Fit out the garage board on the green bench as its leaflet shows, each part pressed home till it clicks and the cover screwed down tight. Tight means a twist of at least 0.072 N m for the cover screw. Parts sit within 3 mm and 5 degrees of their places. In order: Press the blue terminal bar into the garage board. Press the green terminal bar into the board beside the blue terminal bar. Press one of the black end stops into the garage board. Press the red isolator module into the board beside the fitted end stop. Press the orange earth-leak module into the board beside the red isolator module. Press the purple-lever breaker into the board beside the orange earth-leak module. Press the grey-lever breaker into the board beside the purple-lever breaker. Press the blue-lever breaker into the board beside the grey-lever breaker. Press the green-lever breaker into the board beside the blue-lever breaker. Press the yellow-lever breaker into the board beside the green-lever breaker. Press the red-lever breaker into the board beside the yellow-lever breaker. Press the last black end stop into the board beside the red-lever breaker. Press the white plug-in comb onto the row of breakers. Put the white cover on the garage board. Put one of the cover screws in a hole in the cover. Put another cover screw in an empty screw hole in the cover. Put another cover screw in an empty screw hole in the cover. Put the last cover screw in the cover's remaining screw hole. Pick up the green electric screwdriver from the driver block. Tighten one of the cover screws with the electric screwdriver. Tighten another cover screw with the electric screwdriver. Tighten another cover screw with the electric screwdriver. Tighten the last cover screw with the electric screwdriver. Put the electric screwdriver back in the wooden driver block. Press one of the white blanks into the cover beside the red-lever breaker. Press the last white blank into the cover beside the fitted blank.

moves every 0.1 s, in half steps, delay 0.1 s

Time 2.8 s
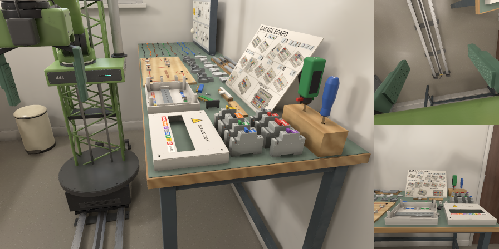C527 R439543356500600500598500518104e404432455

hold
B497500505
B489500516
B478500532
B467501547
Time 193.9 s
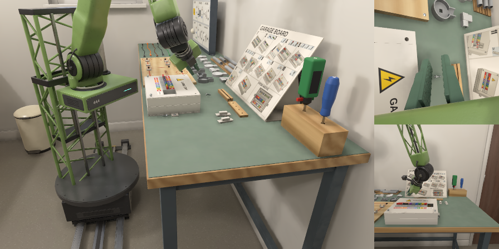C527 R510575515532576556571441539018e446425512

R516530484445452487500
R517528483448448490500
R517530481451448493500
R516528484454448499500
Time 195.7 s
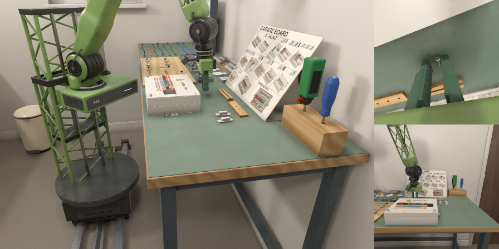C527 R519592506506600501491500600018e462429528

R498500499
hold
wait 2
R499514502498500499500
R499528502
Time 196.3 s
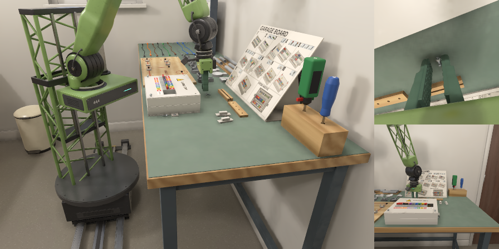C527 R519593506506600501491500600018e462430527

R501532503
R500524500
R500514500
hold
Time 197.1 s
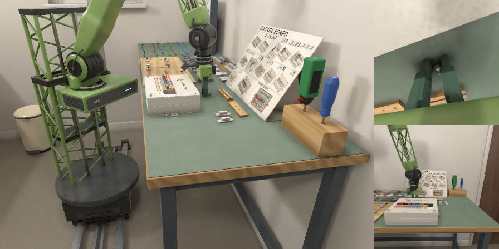C527 R519598507507600501491500600014e466432526

R500500500
hold
hold
hold
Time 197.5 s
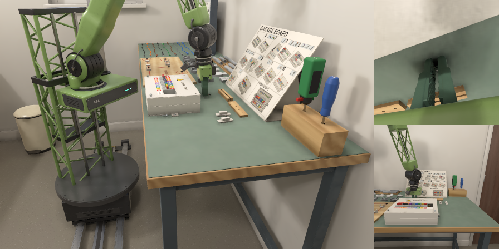C527 R519599507507600501491500600008e466432526

hold
R500488500
R497474501501500503500
R490464505505504515500
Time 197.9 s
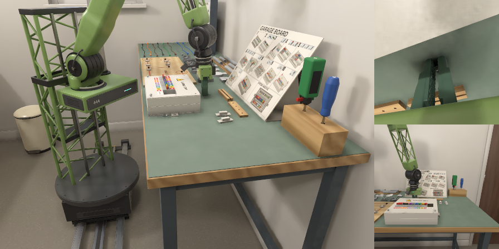C527 R519597507506600501491500600007e464431527

R483464511512508527500
R478466514515510537500
R473468516517512542500
R472470520517514548500
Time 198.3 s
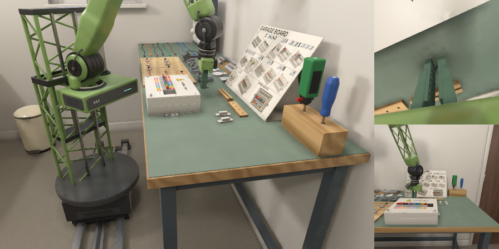C527 R515589509485598509499490600007e465431527

R467470522516514552500
R464468523514514556500
R462466523513514560500
R462464525510512563500
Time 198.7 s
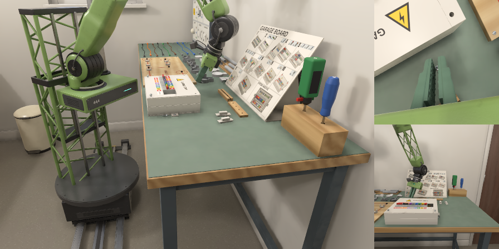C527 R507582514451584523515482597007e474438524

R459462526508510567500
R459460526505510570500
R463462525501508568500
R466464524500504559500
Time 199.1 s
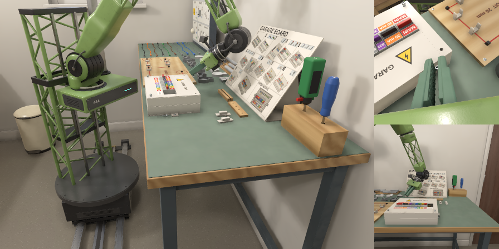C527 R499573519420550531530490595007e487449523

R471472522500502547500
R477490517501502532500
R483504513500500517500
R489514507500500506500
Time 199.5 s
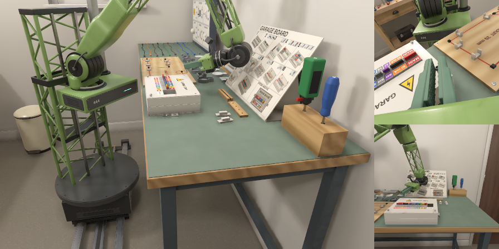C527 R493569524409524533534499594007e494455523

R495518502
R500514500
R500504500500500500500
hold
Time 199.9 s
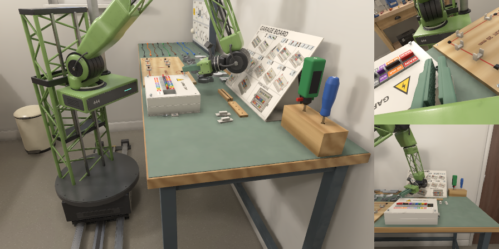C527 R492572524408523533534500594007e496457522

hold
hold
R498502499
R496506501
R497508501
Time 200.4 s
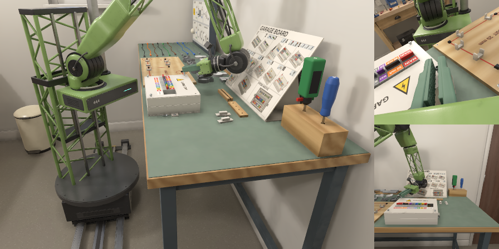C527 R492572524408523533534500594007e496457522

R500508500
R500508500
R500506500
R500504500
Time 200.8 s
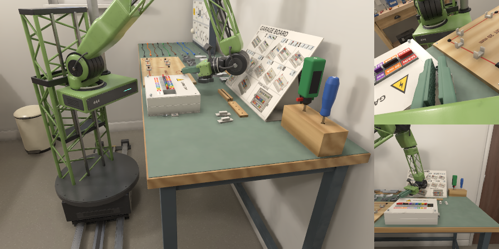C527 R492574524408523533534500594007e497458522

hold
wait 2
R500504500
R500510500500500500510
hold
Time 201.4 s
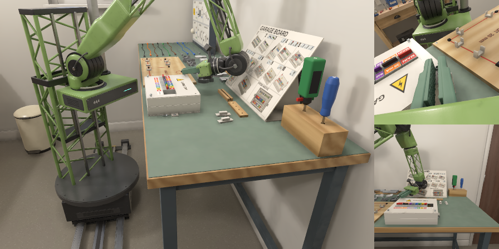C527 R492575524408523533534500594008e497459521

hold
hold
hold
hold
R499488497
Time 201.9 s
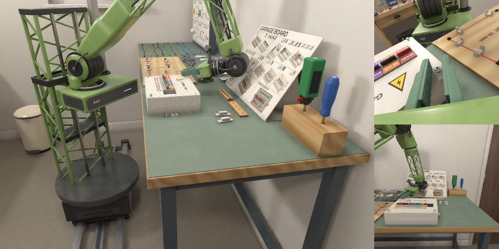C527 R492575524408523533534500594018e498459521

R496474492
R481464474504498495500
R467462455508496488500
R457464440517494476500
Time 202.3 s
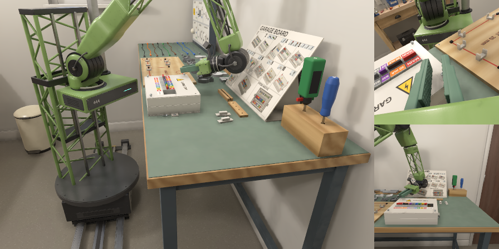C527 R490571522408524532533498594018e494456521

R456472433525490466510
R456478432529484461500
R459482435530480458500
R463482436531476456500
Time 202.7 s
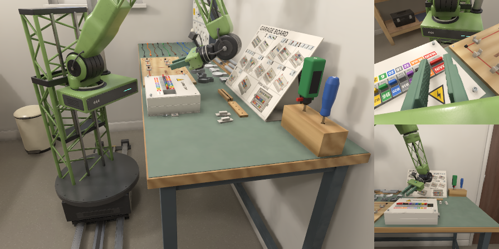C527 R481564508413539531523475594028e477443515

R466480435531474456500
R472480435528472457500
R477480433526470456500
R482478430524466457500
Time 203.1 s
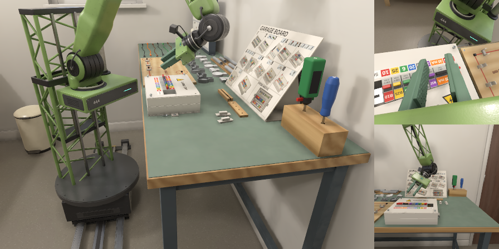C527 R472559491426562527488449585028e455430513

R489476428521464459500
R498474427518464460500
R505472425517462459500
R513476426516458461500
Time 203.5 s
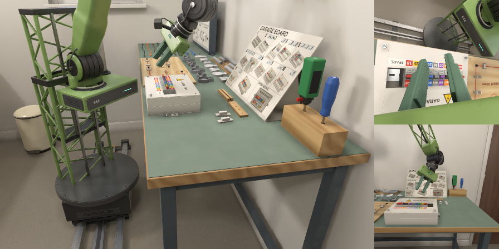C527 R471554475443579521451446568028e440422513

R519482428513458462500
R525508430511458464500
R521534440508456465500
R521560452504454463500
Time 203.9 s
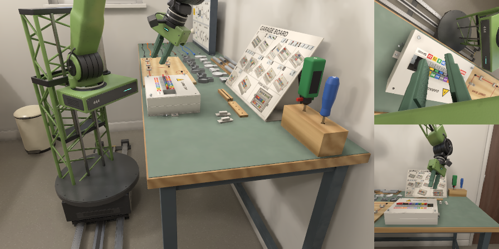C527 R474552462459590515422457546028e434421511

R516572466502454465500
R515578476501452466500
R515582482499452468500
R510584489496458469500
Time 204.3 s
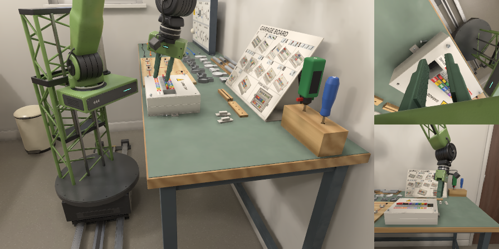C527 R479569452483598506402482508028e434423504

R509586493494462475500
R506580494495472483500
R503566497498484489500
R503548499498494493500
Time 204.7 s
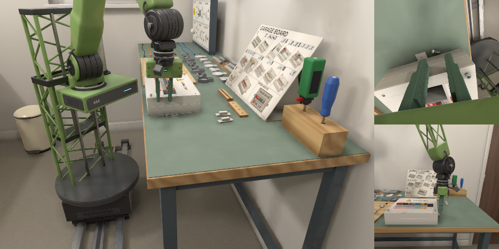C527 R480585451497600501401497485028e437427498

R499530502499498497500
R499514502
hold
hold
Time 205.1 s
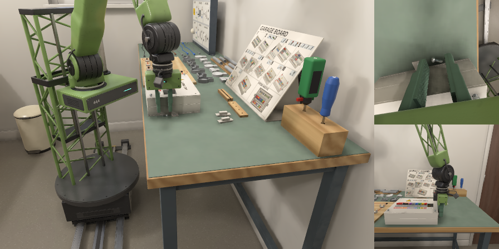C527 R480592451500600500402500482028e440430494

R501508504500500500497
R501516509
R501522509
R501524504
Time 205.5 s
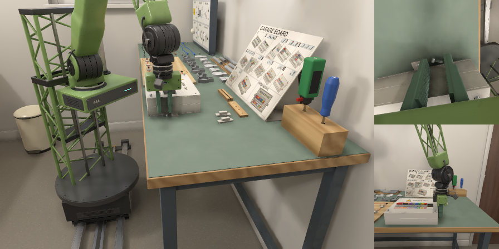C527 R481594452500600500402500482025e442431493

R501522503
R500514500
R498508499499500502489
hold
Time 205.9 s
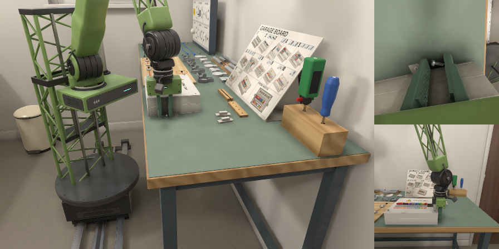C527 R481597452501600500402501482024e443432492

hold
R498506499
R498506499500500500497
R498506499
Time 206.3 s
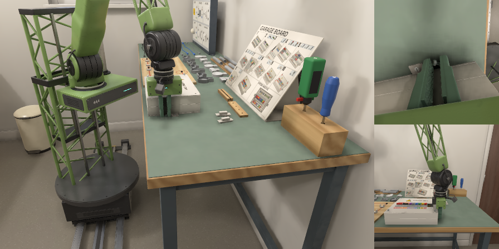C527 R481598452500600500402500482013e443432492

hold
hold
R500504500
R503502499
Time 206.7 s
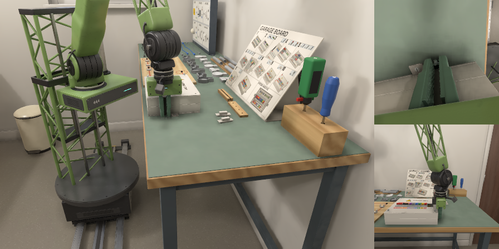C527 R481598452500600500402500482011e443432492

R508502496
R513502492
R519502490
R520502490500502500503
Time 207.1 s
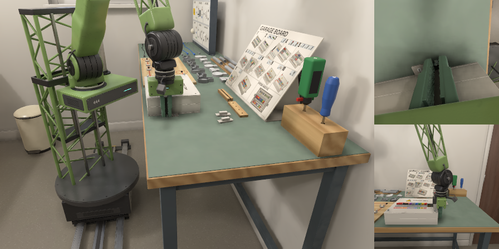C527 R483598451500600500402500482010e445433491

R523502489
hold
R505504498
hold
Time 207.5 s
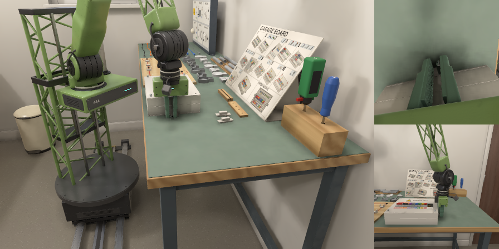C527 R486597450499600500402499483013e446434491

R500500500
hold
hold
hold
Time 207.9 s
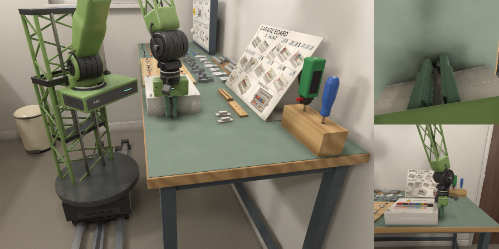C527 R486597450500600500402500483013e446434491

hold
R507502498
R513502494
R519502490
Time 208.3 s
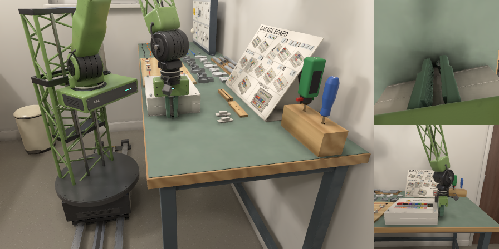C527 R487597449500600500402500483013e446434491

R523502489
R525504490
R523504489
R521504488
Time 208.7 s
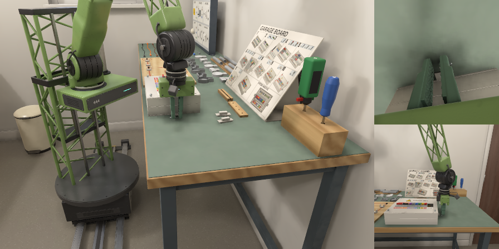C527 R492597447499600500402499483013e449436490

R518504491
hold
hold
R503504499
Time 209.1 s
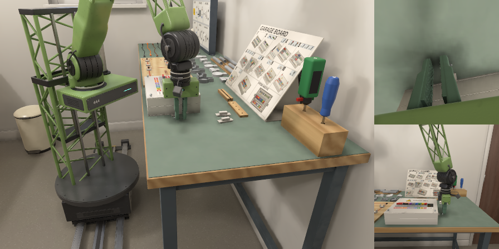C527 R494597446499600500402499483013e450437490

hold
hold
hold
R500494500
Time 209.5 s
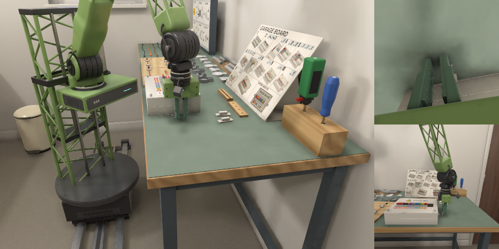C527 R494597446499600500402499483013e450437490

R500482500
R493472502
R488472504500498500516
R485484507
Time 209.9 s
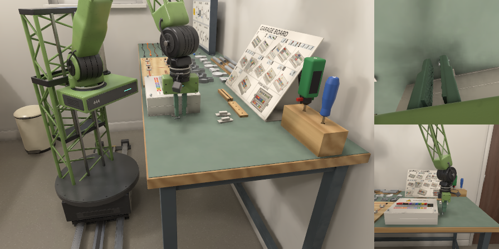C527 R493592446500600500402500482013e447434492

R485498507
R490502505
hold
hold
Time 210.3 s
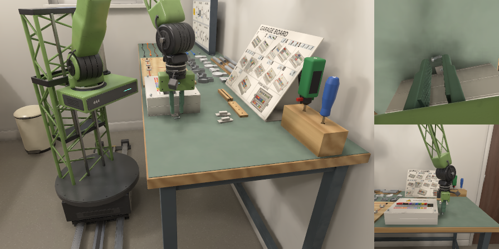C527 R491592447500600500402500482030e446433493

hold
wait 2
R500514500
R503528499501500498500
R503530499
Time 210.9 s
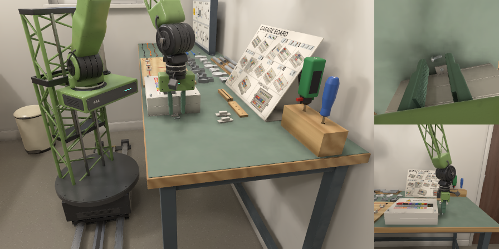C527 R491594447500600500402500482029e447435491

R500524500
R500514500
hold
hold
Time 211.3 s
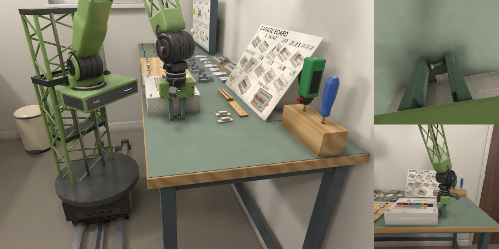C527 R491598447500600500402500482029e449436490

R502502501500500500483
hold
hold
hold
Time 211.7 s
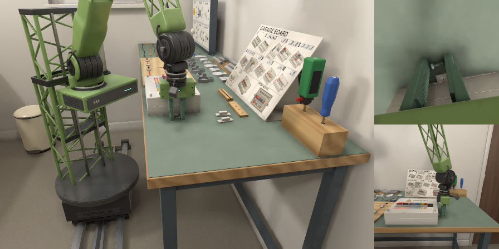C527 R491598447500600500402500482020e449436490

hold
hold
R500500500500500500492
hold
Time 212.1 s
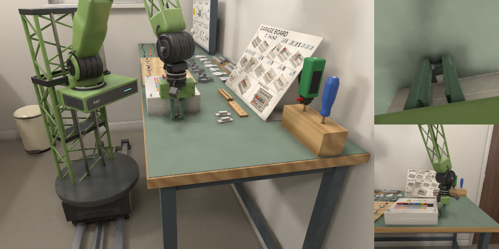C527 R491598447500600500402500482019e449436490

hold
hold
hold
R500484500
R502464501500498500500
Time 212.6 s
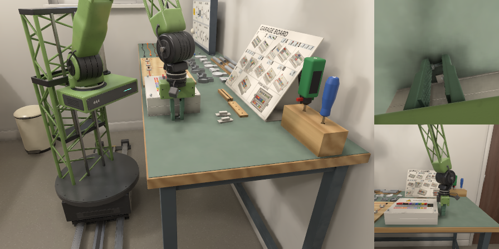C527 R492597447500600500402500482019e448436490

R511434506500494500500
R523414512500490500500
R548412527500484500500
R573426541500480500500
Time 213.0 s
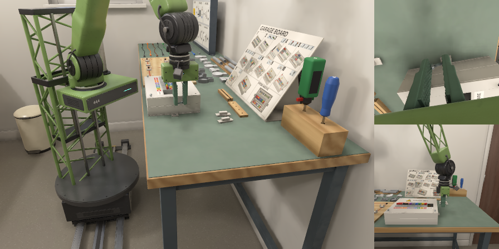C527 R495582449500600500403500476019e443430497

R590454551500478500500
R593482554500478500500
R585524547502480501500
R570556537502482501500
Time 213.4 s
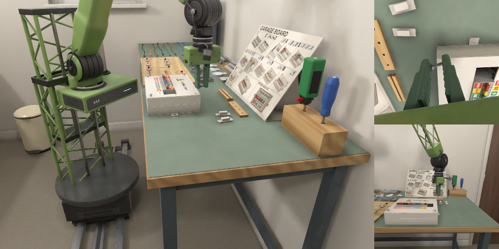C527 R516576462499600500409499459019e452430508

R544580524501484498500
R524586515501486498500
R511572506501490498500
R504554501
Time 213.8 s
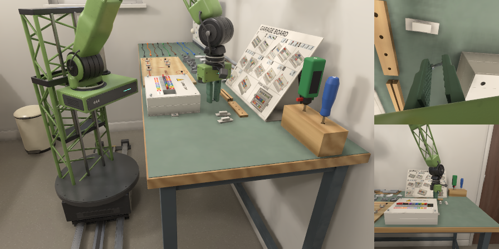C527 R523593465500600501414500449019e464438504

R500534500
R500522500
hold
R498502499
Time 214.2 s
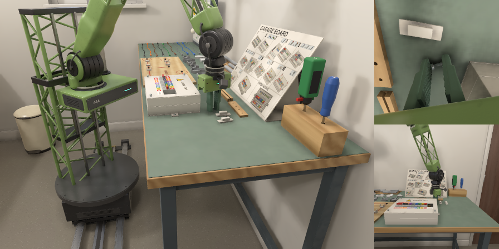C527 R523598465500600500414500449019e467441502

hold
hold
R500500500499500502510
hold
R502500501500500500500
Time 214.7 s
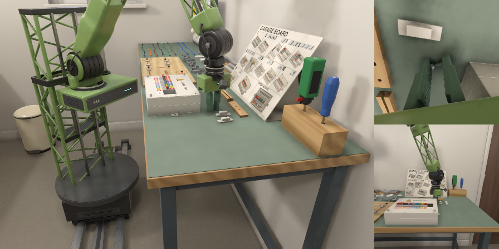C527 R523598465499600500414500449024e467441502

R502504501
hold
hold
R500492500
R500482500
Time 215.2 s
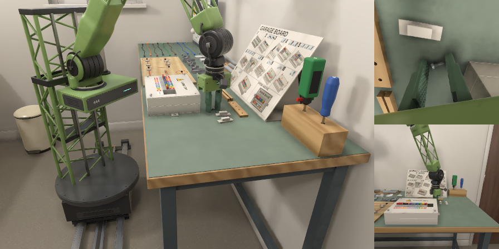C527 R523598465500600500414500449029e467441503

R500478500500506500500
R500484500500514500500
R500488500499530502500
R500490500497546501488
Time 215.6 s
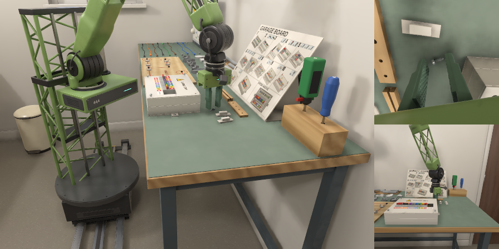C527 R523594465500600500410500456029e465439504

R501492503497552501500
R501494503499556502500
R503498503499556502500
R505502504497556501500
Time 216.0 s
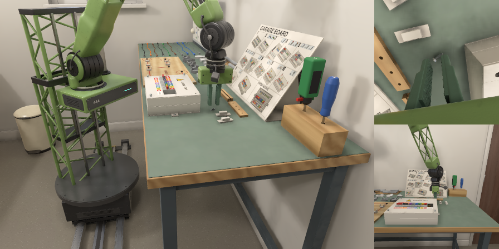C527 R524592466498600499400498496017e465438505

R505502504497556501500
R505504504497558501500
R503506503497558501500
R503506503496556501500
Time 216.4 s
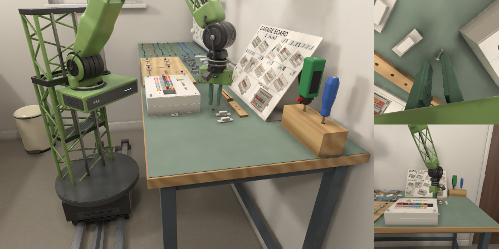C527 R525593466497600499408498538017e466439506

R501504503496556501500
R503504503497556501500
R504506501497552501500
R504506501497544501500
